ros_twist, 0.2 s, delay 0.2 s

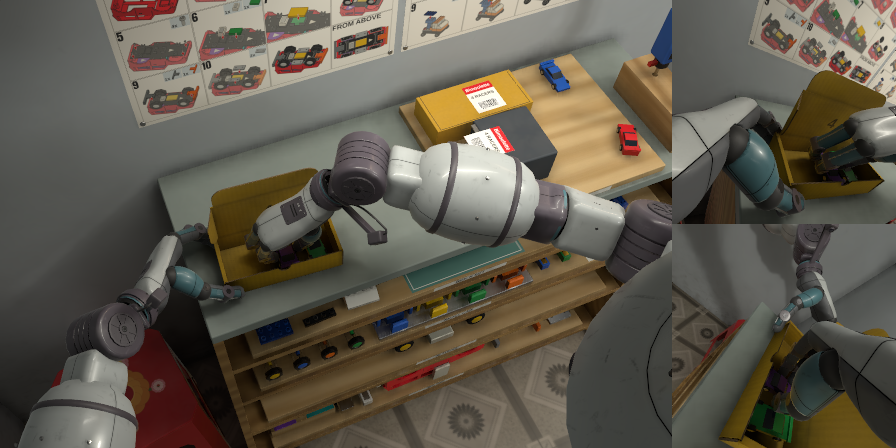R 707 166 827, 26 1 -96, -3 100 0, 26, tips 21 35 154, 30 82 155, 6 80 155. L 703 273 828, 8 -82 -57, -100 -7 -4, 88, tips 22 -3 153, 30 -112 155, 6 -112 154. Base. Camera 62 267 1863, 53 -16 -83, -28 -96 0

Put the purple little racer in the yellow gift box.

right_twist: {linear: {x: 0.000, y: 0.000, z: 0.000}, angular: {x: 0.00, y: 0.00, z: 0.00}}
right_gripper: {position: 0.039}
right_thumb: {thumb_x: 0.000, thumb_y: -0.027, thumb_z: -0.005}
right_index: {index_x: 0.000, index_y: 0.022, index_z: -0.002}
right_middle: {middle_x: 0.000, middle_y: 0.021, middle_z: 0.000}
left_twist: {linear: {x: 0.000, y: 0.000, z: 0.000}, angular: {x: 0.00, y: 0.00, z: 0.00}}
left_gripper: {position: 0.073}
left_thumb: {thumb_x: 0.000, thumb_y: -0.002, thumb_z: -0.001}
left_index: {index_x: 0.000, index_y: 0.000, index_z: 0.000}
left_middle: {middle_x: 0.000, middle_y: 0.000, middle_z: 0.000}
cmd_vel: {linear: {x: 0.000, y: 0.000}, angular: {z: 0.00}}
